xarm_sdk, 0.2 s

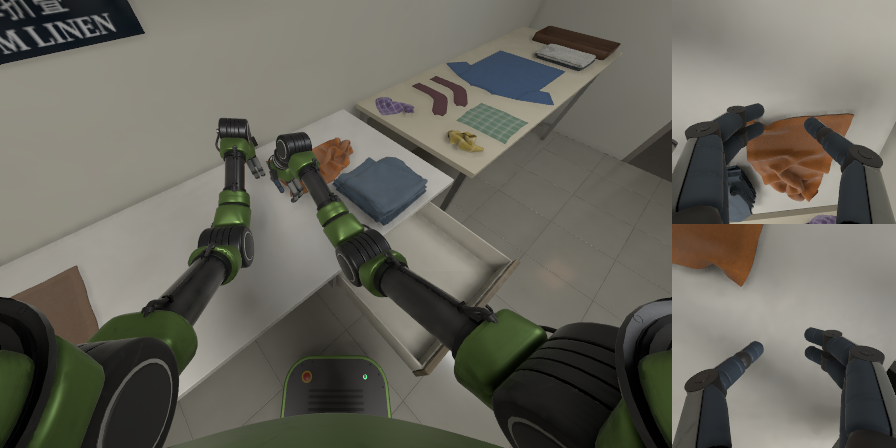R 675 172 928, 0 -1 -100, -57 -82 1, 45, tips 0 -32 145, 12 31 147, -12 31 147. L 799 304 930, 11 -9 -99, 90 44 6, 44, tips 0 31 146, 12 -30 147, -12 -30 147. Base. Head 0 55. Camera 108 4 1552, 57 0 -82, 0 -100 0
right.set_servo_cartesian([675.2, 171.8, 928.2, 179.6, 0.0, -35.0])
right.set_gripper_position(305)
right.move_thumb(0.0, -31.7, 145.4)
right.move_index(11.5, 30.5, 146.5)
right.move_middle(-11.5, 30.6, 146.8)
left.set_servo_cartesian([798.5, 304.1, 930.3, 176.6, 7.3, 115.9])
left.set_gripper_position(298)
left.move_thumb(0.0, 31.4, 145.6)
left.move_index(11.5, -29.9, 146.9)
left.move_middle(-11.5, -29.8, 146.8)
base.move(0.0, 0.0, 0.0)
head.move(0.0, 54.9)

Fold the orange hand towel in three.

right.set_servo_cartesian([674.8, 171.2, 928.6, 179.7, 0.0, -35.0])
right.set_gripper_position(306)
right.move_thumb(0.0, -32.0, 145.4)
right.move_index(11.5, 30.7, 146.5)
right.move_middle(-11.5, 30.8, 146.8)
left.set_servo_cartesian([798.1, 303.5, 930.9, 176.5, 7.2, 115.8])
left.move_thumb(0.0, 31.0, 145.6)
left.move_index(11.5, -29.4, 146.8)
left.move_middle(-11.5, -29.1, 146.8)
base.move(29.0, 45.7, -3.4)
head.move(-0.1, 54.9)
